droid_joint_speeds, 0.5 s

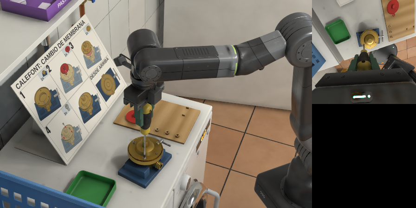R joints 13 27 60 0 93 -132, 541 -183 241, 0 -1 -100, -88 -48 1, 31. Torso joints 356. Camera 923 725 1152, -31 -68 -66, -91 40 1

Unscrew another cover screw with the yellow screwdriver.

[0.00, 0.00, 0.00, 0.00, 0.00, -1.15, 0.80, 0.000]
